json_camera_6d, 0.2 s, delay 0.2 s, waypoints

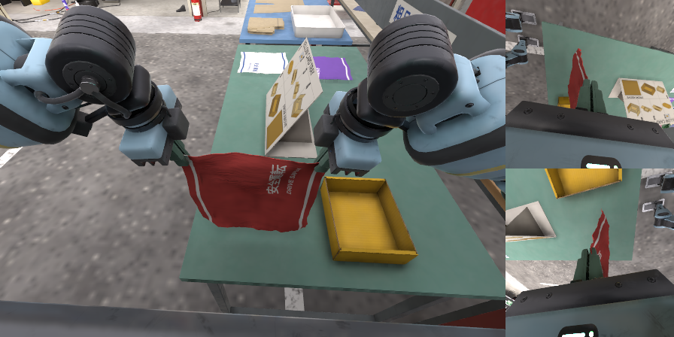R 124 -8 409, -13 43 89, -5 90 -44, 2. L -129 -19 417, 15 45 88, 4 -89 45, 2. Base. Camera 1396, 0 -67 -75
{"right": {"position": [0.124, -0.008, 0.409], "rotation": [0.991, 0.097, 0.096, -0.046, 0.897, -0.440], "gripper": 0.002}, "left": {"position": [-0.129, -0.019, 0.417], "rotation": [-0.988, 0.030, 0.152, 0.043, -0.891, 0.453], "gripper": 0.002}, "base": [0.000, 0.000, 0.000]}

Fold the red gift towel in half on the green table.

{"right": {"position": [0.125, -0.022, 0.419], "rotation": [0.991, 0.096, 0.098, -0.043, 0.897, -0.441], "gripper": 0.000}, "left": {"position": [-0.129, -0.034, 0.427], "rotation": [-0.988, 0.030, 0.152, 0.043, -0.890, 0.454], "gripper": 0.000}, "base": [0.000, 0.000, 0.000]}
